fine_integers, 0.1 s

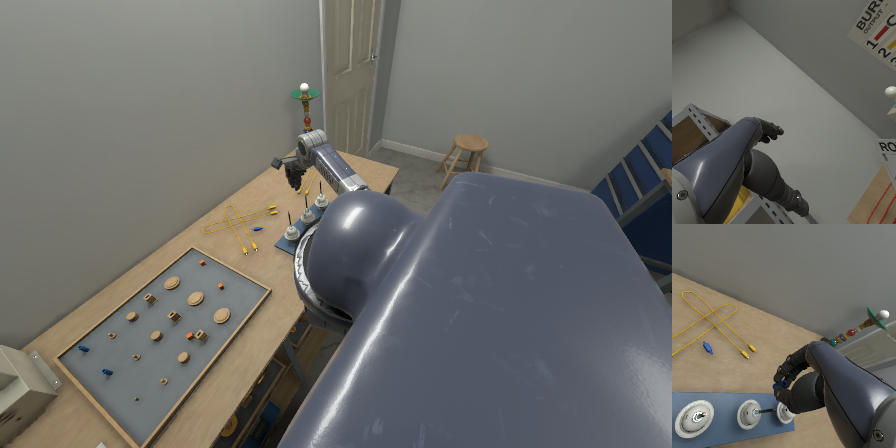R 428 -676 204, 3 -2 -100, 82 -58 3, 2, tips 15 38 124, 24 55 125, 6 54 125, -10 42 58, -22 41 53. L 398 457 393, 34 71 -62, -45 -46 -77, 96, tips 15 12 123, 21 -106 124, 4 -106 125, -13 -107 122, -28 -104 102. Base. Head -70 46. Camera 59 -77 721, 24 -65 -72, -94 -34 0
42819,-67570,20413,27612,14312,213,164,1458,3776,12376,2397,5462,12482,585,5418,12542,-975,4170,5810,-2185,4125,5285,39776,45686,39263,-21224,7265,-1225,9600,1504,1199,12308,2110,-10567,12423,399,-10621,12530,-1254,-10689,12155,-2814,-10438,10222,0,0,0,-12233,8047

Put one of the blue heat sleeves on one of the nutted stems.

40791,-72382,21398,28024,13307,170,0,1458,4376,12176,2337,5150,12352,601,5103,12444,-1063,4232,5739,-2160,4122,5297,39787,45689,39263,-21232,7269,-1220,9600,1503,1199,12308,2111,-10567,12423,399,-10621,12530,-1255,-10689,12155,-2815,-10438,10222,-2,0,0,-12225,8049
